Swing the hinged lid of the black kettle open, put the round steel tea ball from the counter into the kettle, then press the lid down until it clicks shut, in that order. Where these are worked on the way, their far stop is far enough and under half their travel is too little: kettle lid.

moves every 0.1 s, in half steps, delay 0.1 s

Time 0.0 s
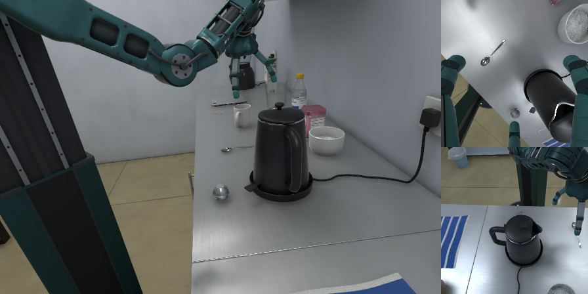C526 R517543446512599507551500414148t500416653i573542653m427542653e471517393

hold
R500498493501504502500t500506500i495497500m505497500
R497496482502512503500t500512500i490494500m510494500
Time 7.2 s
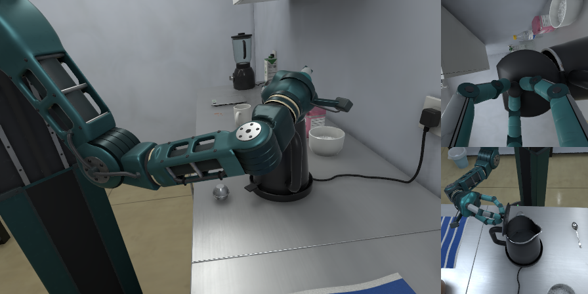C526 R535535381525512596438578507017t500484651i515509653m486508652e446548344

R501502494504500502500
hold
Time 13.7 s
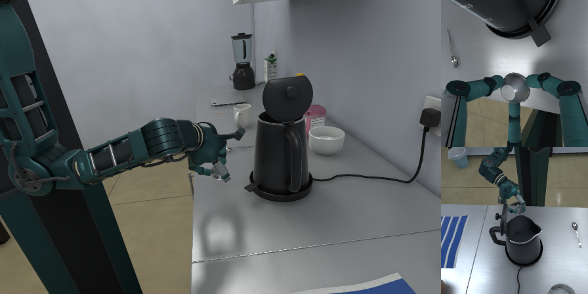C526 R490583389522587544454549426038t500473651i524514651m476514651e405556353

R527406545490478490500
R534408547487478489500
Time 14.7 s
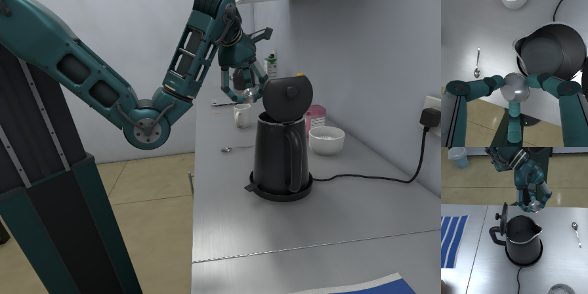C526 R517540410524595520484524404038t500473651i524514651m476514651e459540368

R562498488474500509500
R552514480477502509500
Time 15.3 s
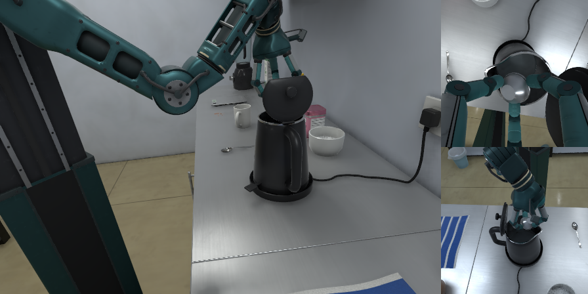C526 R534543404515599495483498401038t500473651i524514651m476514651e473527373

R501504494
hold
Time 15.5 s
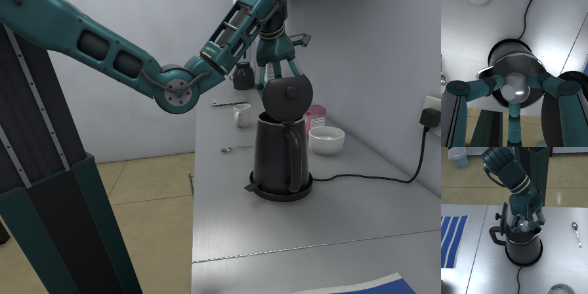C526 R535545403514599493483495402038t500473651i524514651m476514651e473526373

hold
R502516496
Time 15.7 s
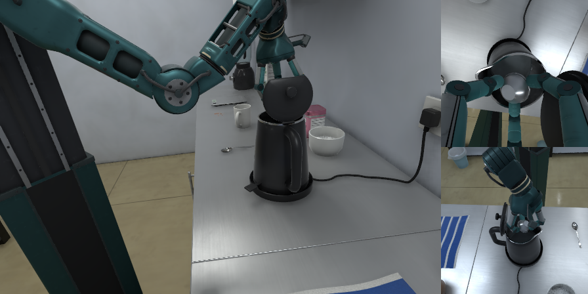C526 R535545403514599493483495402038t500473651i524514651m476514651e473526373

R501532492
R501540487
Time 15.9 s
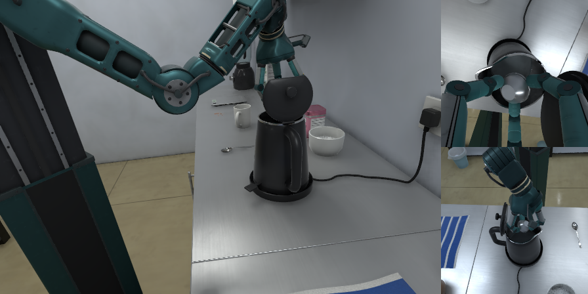C526 R535546402514599493483495402038t500473651i524514651m476514651e473527373

R502538489
R500534490
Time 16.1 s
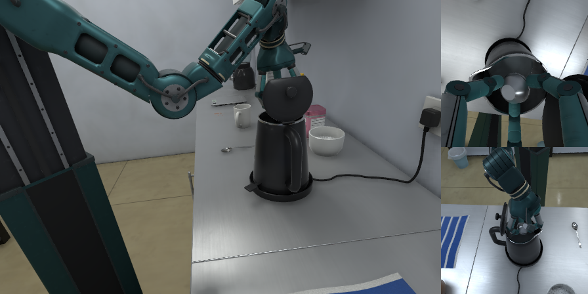C526 R535550401514599493483495402038t500473651i524514651m476514651e471529372

R500528493
R499522496
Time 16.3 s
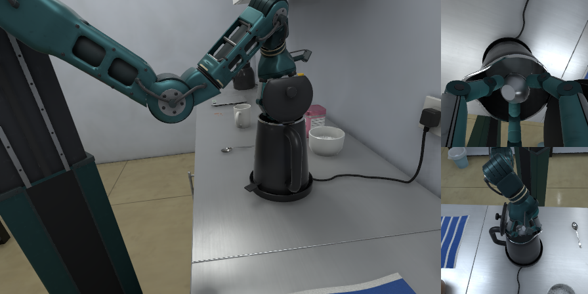C526 R535554400514599493483495402038t500473651i524514651m476514651e470530371

R500514497
R500506497
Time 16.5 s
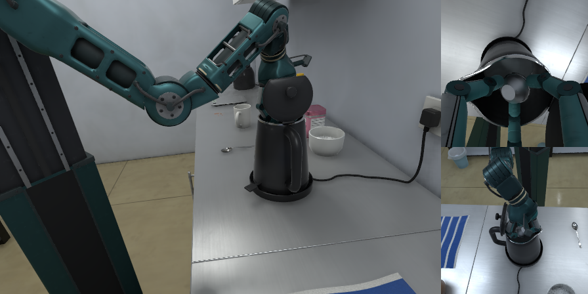C526 R535557400514599493483495402038t500473651i524514651m476514651e469532370

hold
hold
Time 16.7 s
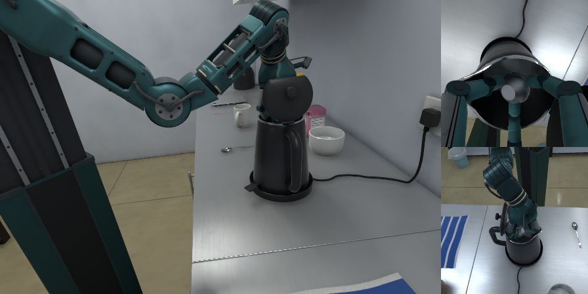C526 R535558399514599493483495402038t500473651i524514651m476514651e469532370

hold
Rt500505498i493496497m507496497
R500498500t500500499i499500500m501500500
R501496502t500499500i501500500m499500500
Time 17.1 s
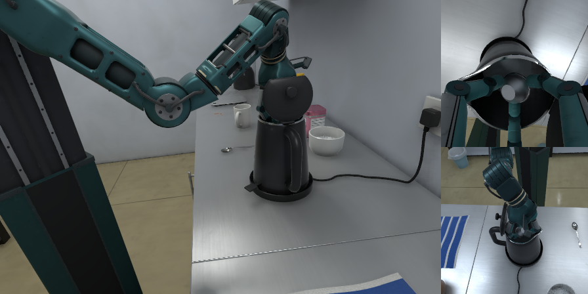C526 R535558399514599493483495402039t500473651i524514651m476514651e469532370

R500494503t500499500i501501500m499501500
R498494501t500498500i502501500m498501500
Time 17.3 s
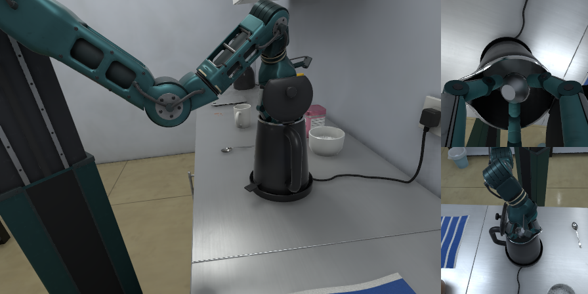C526 R535557399514599493483495402042t500472651i526515652m474515652e469532370

R498492501t500498500i502501500
R500484503t500497500m498501500
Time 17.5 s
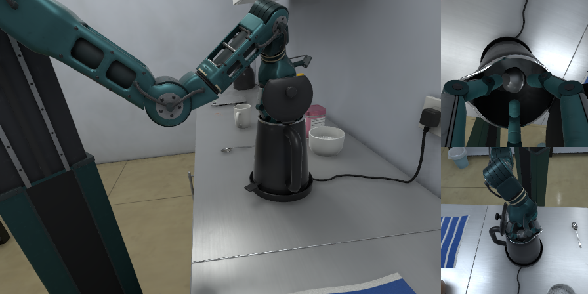C526 R535556400514599493483495402043t500471651i526515652m474515652e469532370

R500476507t500497501i502501501
R500466510t500497501m498501501
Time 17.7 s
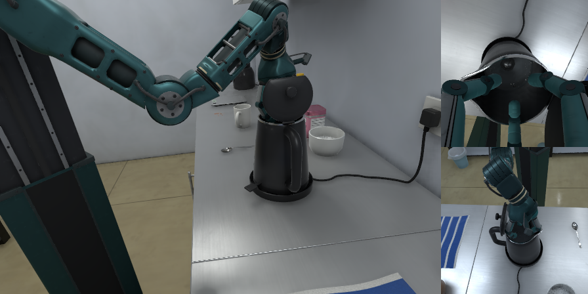C526 R535554400514599493483495402046t500469651i527516652m473516652e469531370

R498458511
R497454517507502500500i501501500
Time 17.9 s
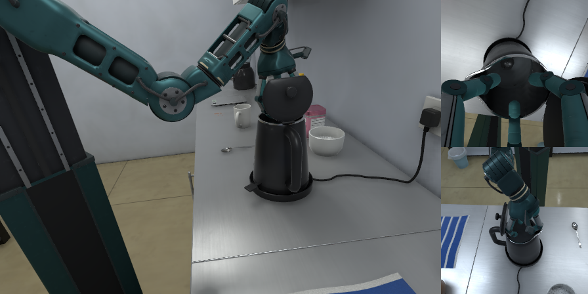C526 R535551401514599493483495402049t500467652i528516653m472516652e471529371

R495452523513502498500t500499500
R493450525520502498500
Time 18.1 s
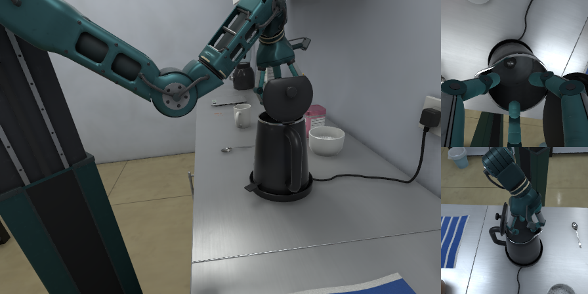C526 R535546403514599496482499402050t500467652i529517653m471517653e472528372

R490446524528502497500
R492444516533504498500
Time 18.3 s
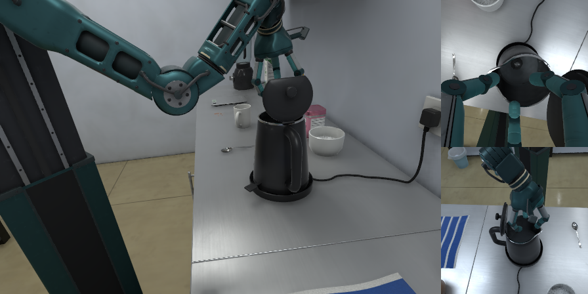C526 R534540406516599504482507402051t500466652i529517653m471517653e473527372

R492444506537504501500
R494446492538502502500
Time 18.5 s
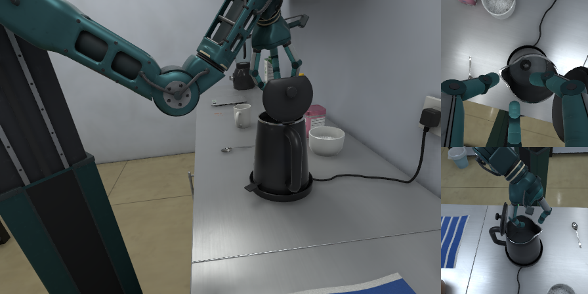C526 R533534408516597516480520404051t500466652i529517653m471517653e474527370

R497450478538502502500
R499454464538504505500
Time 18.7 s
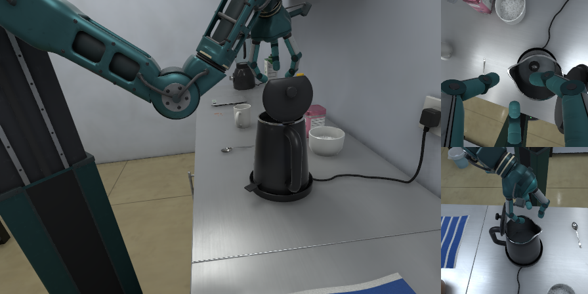C526 R532528408516594530479533408051t500466652i529517653m471517653e475527366

R499458454538504505500
R499464444536506506500
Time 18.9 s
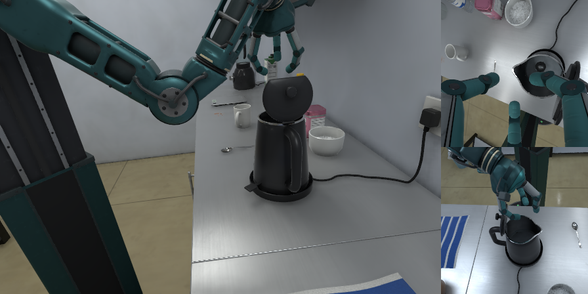C526 R532523404515589543477545414051t500466652i529517653m471517653e475527361

R500470434536506509500
R501478428535508512500
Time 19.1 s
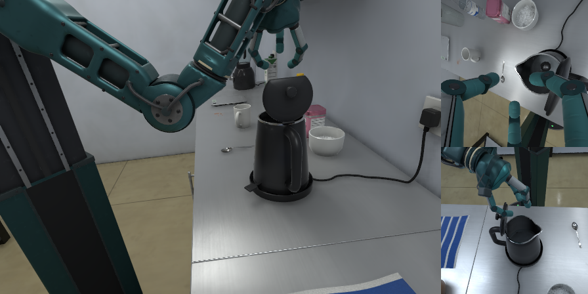C526 R532519398514583554474556421051t500466652i529517653m471517653e474529354

R503484424535508512500
R503492424534510513500
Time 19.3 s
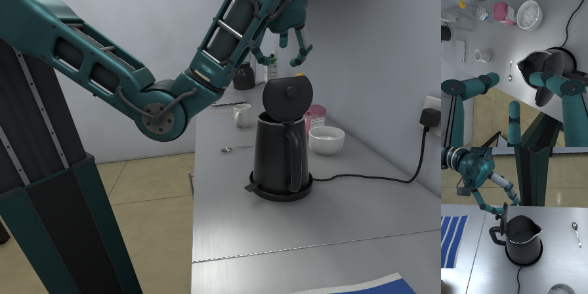C526 R532516390513576564469564430051t500466652i529517653m471517653e473530348

R501500426532512514500
R500508431532512514500
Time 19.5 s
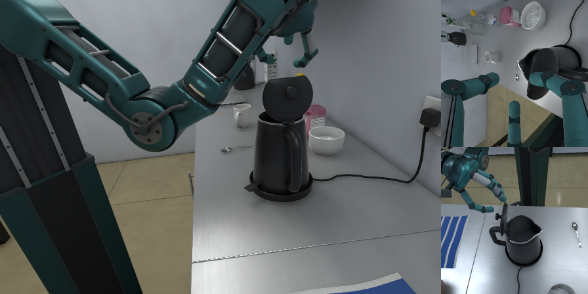C526 R532515382512568573463571440051t500466652i529517653m471517653e471531341

R501512436532512514500
R501520443530512515500
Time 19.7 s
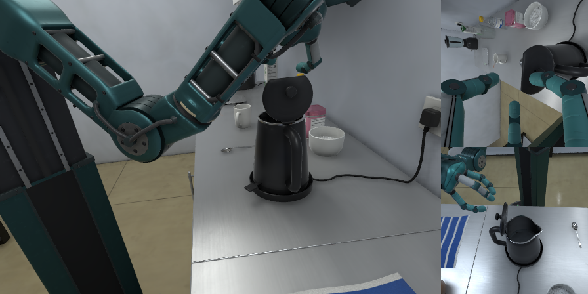C526 R533516375512559580457576451051t500466652i529517653m471517653e468533337

R502528452529512516500
R502534464526510516500
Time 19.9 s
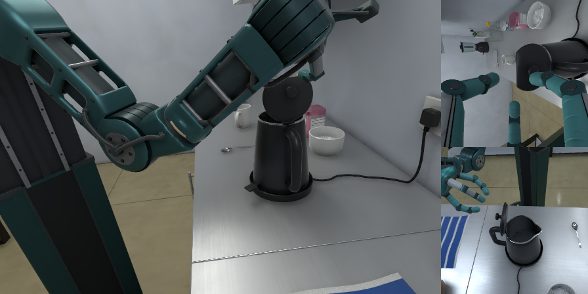C526 R533518369512550586451578462051t500466652i529517653m471517653e464535334

R503536476522510514500
R505538489516508513500
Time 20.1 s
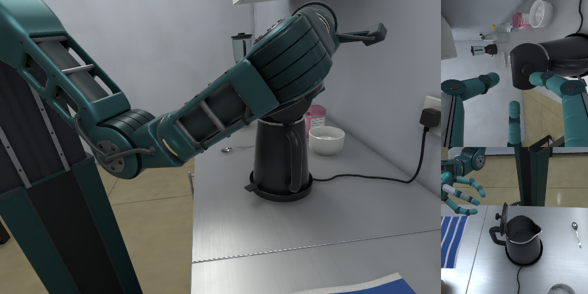C526 R533521365513542590445578471051t500466652i529517653m471517653e461537332

R504542499513506511500
R504540509510506507500
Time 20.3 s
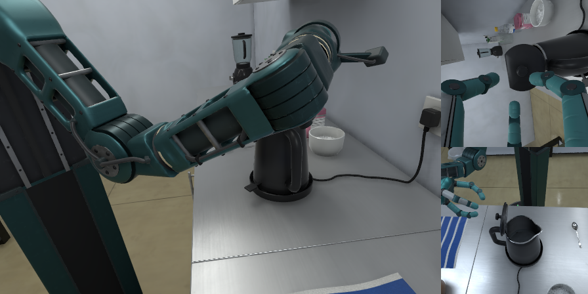C526 R533525365514538592440577477051t500466652i529517653m471517653e458539332

R502534516
R502518513501500502500
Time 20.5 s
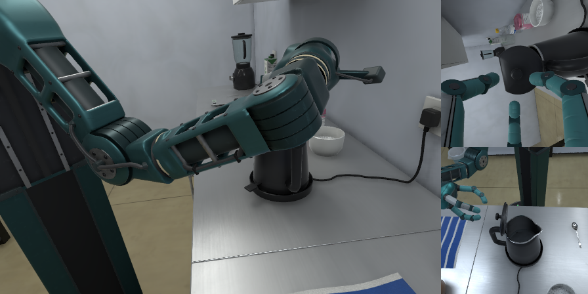C526 R534530366515535593438576481051t500466652i529517653m471517653e456541334

hold
R500500500500500500500
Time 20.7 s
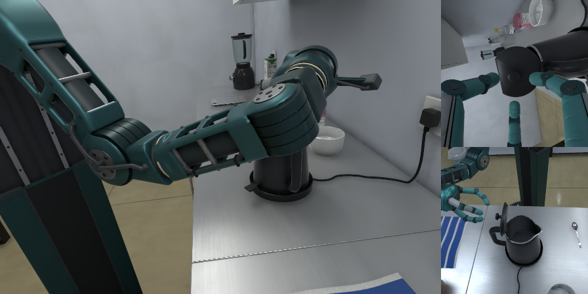C526 R534531367514535593438576481051t500466652i529517653m471517653e456541335

hold
R500500500t500503500i497499500m503498500
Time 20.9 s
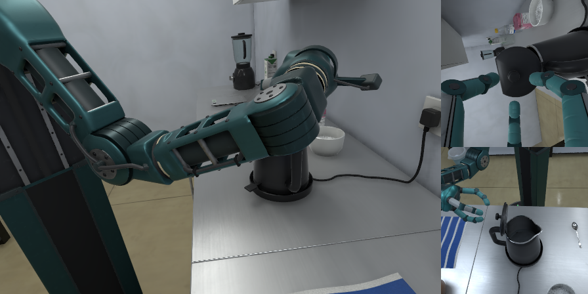C526 R534531367514534593438576481051t500466652i529517653m471517653e456541335

R502504513t500505500i496497500m505497500
R504510529
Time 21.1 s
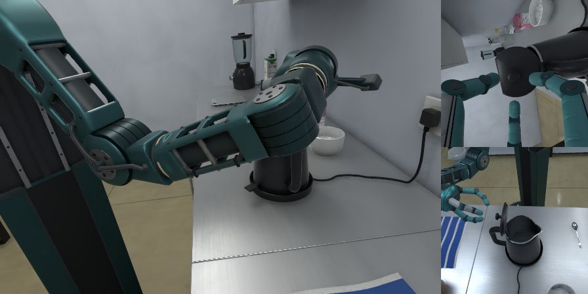C526 R534531367514534593438576481048t500468652i528516653m472516653e456541335

R504512537t500505500i496498500m504498500
R504512537t500503499i495497498m505497498
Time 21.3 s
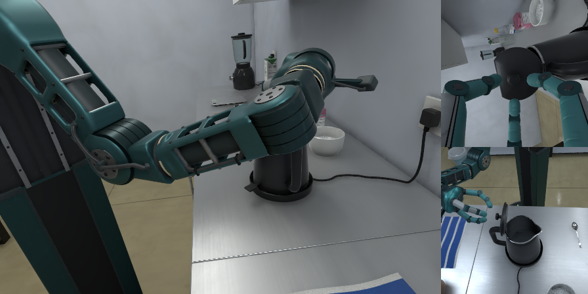C526 R535533371514534593438576481042t500471652i526515653m475514653e455542336

R502510533t500501500i498499500m501499500
R501506529t500503499i496498498m505497498
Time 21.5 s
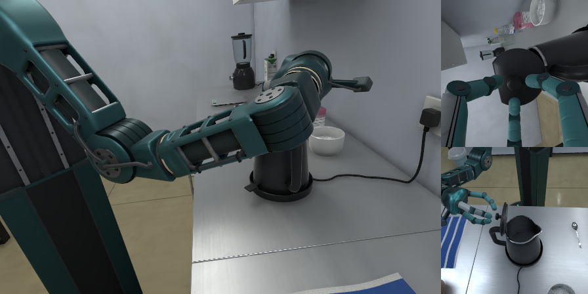C526 R535534375514535593438576481036t500473652i523513652m478513652e455543338

R500504520t500507498i492495497m509495497
R500504514t500500501i501500501m498501501
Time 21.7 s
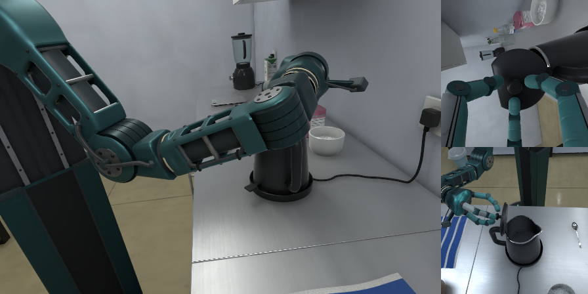C526 R535534378514535593438576481033t500474652i522512651m480512651e454543339

hold
R500500503
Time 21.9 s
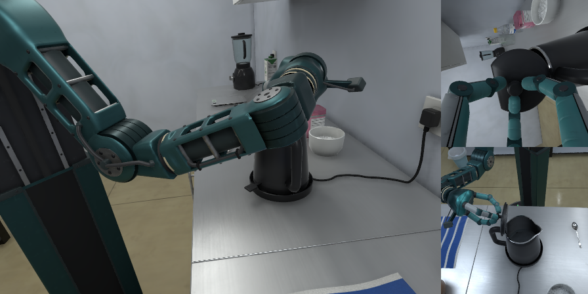C526 R535535379514535593438576481029t500476652i520511651m481511651e454544340

hold
hold
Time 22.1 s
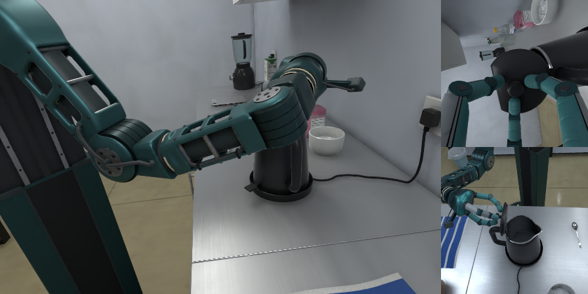C526 R535535379514535593438576481036t500474653i523513653m477513653e454544340

Rt500504500i497498500m503498500
Rt500509500i492496500m508495500
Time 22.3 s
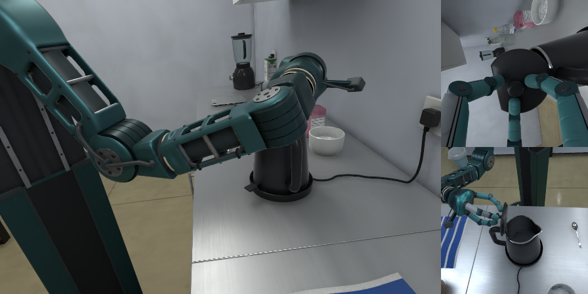C526 R535535379514535593438576481037t500474653i523513653m477513653e454544340

Rt500512500i489494500m511494500
Rt500504498i496497498m505497498
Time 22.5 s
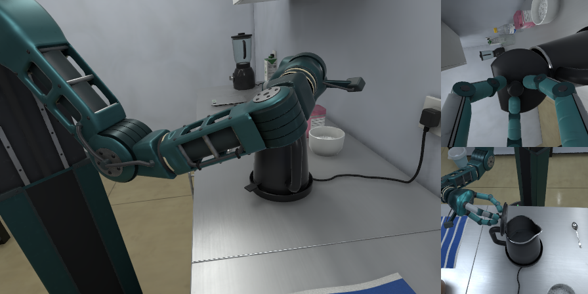C526 R535535379514535593438576481026t500479653i519511653m481511653e454544340

Rt500508496i490494495m510494495
Rt500513493i484491490m516491490
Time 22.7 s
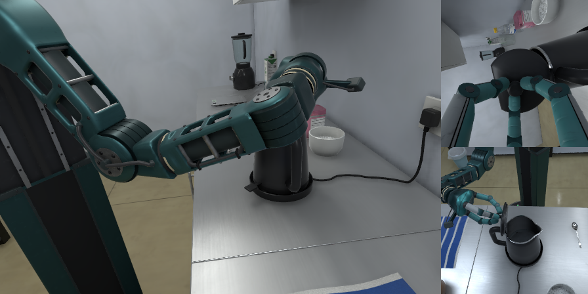C526 R535535379514535593438576481021t500482652i517510653m484509653e454544340

R500500500497500500500t500515493i481489489m518489489
R498498504492500499500
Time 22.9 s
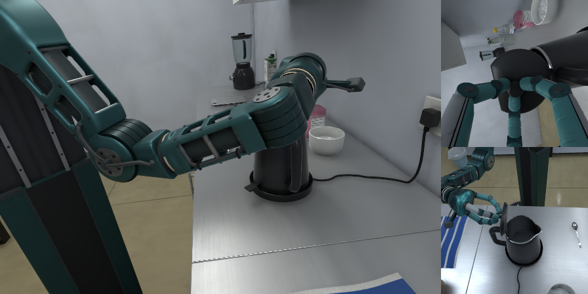C526 R535535379514535593438576481018t500484651i515509652m485509652e454544340

R499496508484500499500t500513494
R499496516479500498500
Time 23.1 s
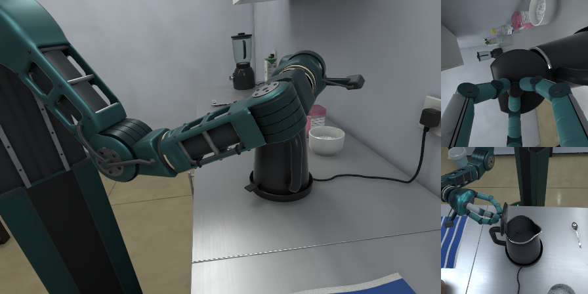C526 R535535380515538591438576478017t500484651i515509652m485509652e454544341

R498496521473500497500
R496496525467500499500
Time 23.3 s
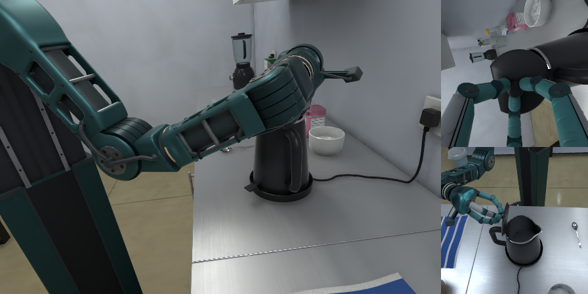C526 R535535382515546588439574472017t500484651i515509652m485509652e455543341

R497496527464500498500
R498498528462500498500
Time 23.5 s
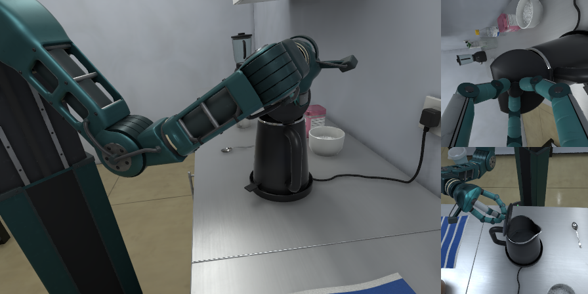C526 R535534384516557581439570463017t500484651i515509652m485509652e456543343

R496500530462498498500
R495504528462498498500
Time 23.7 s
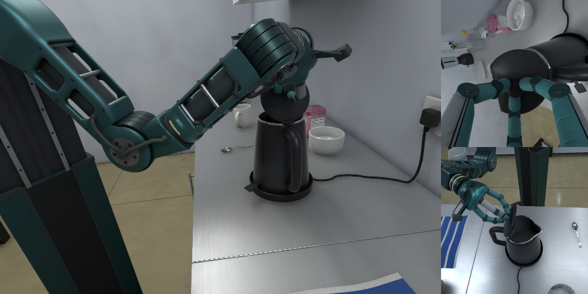C526 R535535387516568572440565453017t500484651i515509652m485509652e458542345

R497506527463500497500
R497508527463500497500
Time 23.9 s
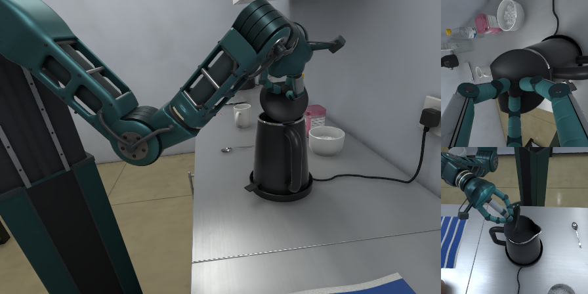C526 R534536390517577562441558444017t500484651i515509652m485509652e460541348

R497508527460500496500
R496510525460500496500
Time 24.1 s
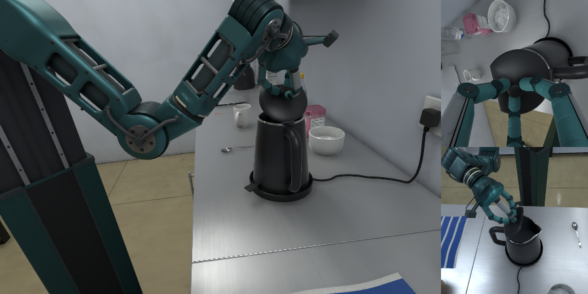C526 R534537393518584550441550437017t500484651i515509652m485509652e462540351

R497512524462500498500
R497514524462498498500
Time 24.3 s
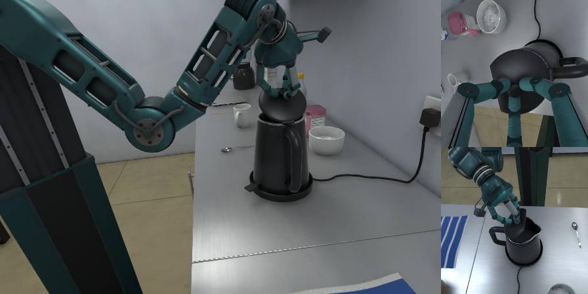C526 R534538395520591537442541430017t500484651i515509652m485509652e464538356

R496516522463498497500
R497518520463500497500
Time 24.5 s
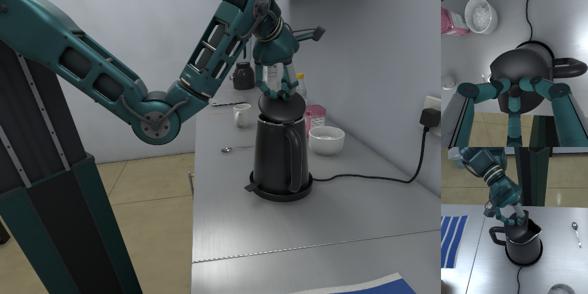C526 R534540397520595524443531424017t500484651i515509652m485509652e465537361

R498518518463500497500
R497518517466500497500
